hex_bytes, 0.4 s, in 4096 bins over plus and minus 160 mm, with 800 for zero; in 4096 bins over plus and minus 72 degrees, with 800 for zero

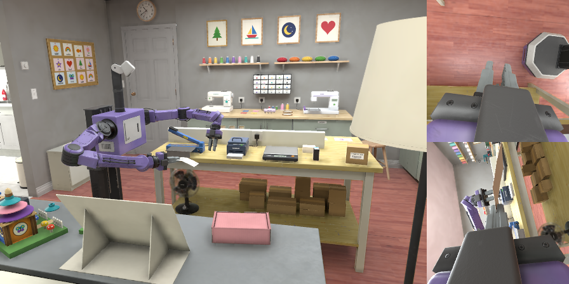R -217 518 1665, 82 9 57, -7 100 -5, 0. L -22 526 1893, -17 88 -44, -93 0 36, 20. Base. Camera 1465, -1 25 97, 100 2 0

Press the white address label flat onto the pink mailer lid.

8077FD802800800800FFF800800800800800800C939368007FE
